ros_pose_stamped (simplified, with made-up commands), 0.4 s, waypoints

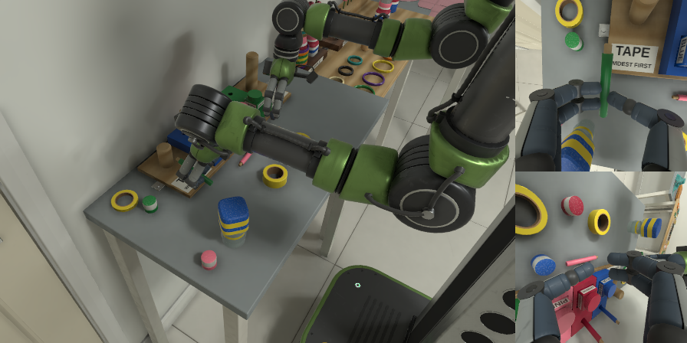R 482 2 103, -21 70 -68, -22 64 73, 17, tips 0 -17 129, 12 16 131, -12 16 130. L 520 240 85, 30 14 -94, 1 -99 -14, 5, tips 0 16 128, 12 -8 130, -12 -6 129. Base. Camera 135 650 689, 35 -59 -72, -84 -53 3
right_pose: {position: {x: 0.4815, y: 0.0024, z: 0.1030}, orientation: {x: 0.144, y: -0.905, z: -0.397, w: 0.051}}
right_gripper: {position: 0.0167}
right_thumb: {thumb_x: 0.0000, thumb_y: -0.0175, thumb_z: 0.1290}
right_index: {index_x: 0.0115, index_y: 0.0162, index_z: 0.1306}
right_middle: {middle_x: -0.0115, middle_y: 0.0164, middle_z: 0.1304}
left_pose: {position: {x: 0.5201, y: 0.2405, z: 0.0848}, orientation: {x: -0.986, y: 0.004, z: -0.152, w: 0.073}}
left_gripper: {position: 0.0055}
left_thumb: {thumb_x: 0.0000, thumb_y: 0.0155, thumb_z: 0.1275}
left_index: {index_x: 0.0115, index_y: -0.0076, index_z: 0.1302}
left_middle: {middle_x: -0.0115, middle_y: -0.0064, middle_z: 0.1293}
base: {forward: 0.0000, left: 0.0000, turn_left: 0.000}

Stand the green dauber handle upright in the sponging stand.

right_pose: {position: {x: 0.4988, y: 0.0586, z: 0.1020}, orientation: {x: -0.030, y: -0.817, z: -0.549, w: 0.174}}
right_gripper: {position: 0.0169}
right_thumb: {thumb_x: 0.0000, thumb_y: -0.0177, thumb_z: 0.1291}
right_middle: {middle_x: -0.0115, middle_y: 0.0168, middle_z: 0.1302}
left_pose: {position: {x: 0.5157, y: 0.1572, z: 0.0905}, orientation: {x: -0.853, y: 0.414, z: -0.288, w: 0.131}}
left_gripper: {position: 0.0000}
left_thumb: {thumb_x: 0.0000, thumb_y: 0.0082, thumb_z: 0.1231}
left_index: {index_x: 0.0115, index_y: -0.0015, index_z: 0.1265}
left_middle: {middle_x: -0.0115, middle_y: -0.0003, middle_z: 0.1258}
base: {forward: 0.0001, left: 0.0002, turn_left: 0.000}
